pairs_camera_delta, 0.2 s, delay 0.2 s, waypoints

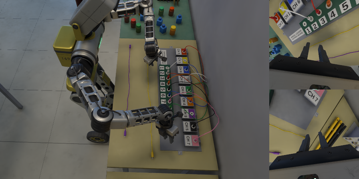R 176 258 1076, 19 74 64, 67 38 -64, 30. L 128 -179 1349, 19 27 95, -69 72 -6, 30. Base. Camera 1205, 0 -53 -85

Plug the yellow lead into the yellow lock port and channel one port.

R: position x=-38 y=+20 z=+18 rotation rx=-10.2 ry=-14.3 rz=-3.5 | L: position x=-16 y=-40 z=+55 rotation rx=+10.7 ry=-3.6 rz=+13.5 | base forward=+0 left=+0 turn_left=+0.0
